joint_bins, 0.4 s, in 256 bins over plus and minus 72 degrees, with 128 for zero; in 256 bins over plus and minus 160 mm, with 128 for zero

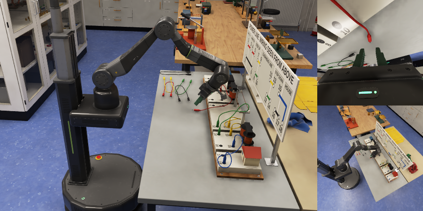R joints 2 56 59 14 93 26, 588 -31 65, -44 26 -86, -51 -86 0, 30. Torso joints 425. Base. Camera 452 -1514 854, -5 87 -49, 100 7 2

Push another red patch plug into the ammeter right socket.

128 130 129 128 126 127 69 128 128 128 128
